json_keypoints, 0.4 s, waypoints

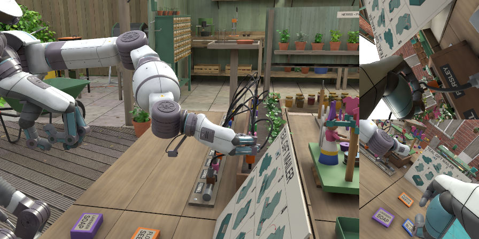R 644 -422 235, 0 0 -100, 98 18 0, 10, tips 24 37 133, 26 80 135, 8 54 93. L 1032 -89 159, 78 59 -21, -61 80 -1, 0, tips 24 -44 134, 27 -70 137, 9 -56 80. Base. Camera 1051 -1026 499, -23 93 -28, 97 23 -1
{"right": {"points": [643.4, -422.1, 355.3, 629.1, -424.5, 235.3, 658.3, -419.1, 235.4], "thumb": [24.2, 37.0, 133.3], "index": [26.0, 79.7, 135.1], "middle": [8.1, 54.3, 93.1]}, "left": {"points": [938.3, -160.1, 184.0, 1025.8, -81.2, 159.1, 1037.9, -97.2, 159.3], "thumb": [23.6, -44.1, 133.5], "index": [27.2, -70.1, 136.9], "middle": [8.9, -55.6, 80.4]}, "base": [0.0, 0.0, 0.000]}

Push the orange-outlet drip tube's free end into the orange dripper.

{"right": {"points": [644.2, -421.5, 355.9, 629.7, -425.0, 235.9, 659.1, -419.3, 236.0], "thumb": [24.2, 36.5, 133.1], "index": [25.7, 80.3, 134.9], "middle": [8.0, 54.4, 93.4]}, "left": {"points": [938.1, -158.6, 180.0, 1025.3, -79.3, 155.1, 1037.5, -95.2, 155.3], "thumb": [28.7, -73.7, 115.0], "index": [33.2, -41.6, 115.4], "middle": [8.9, -55.6, 80.3]}, "base": [-0.1, 0.0, 0.000]}
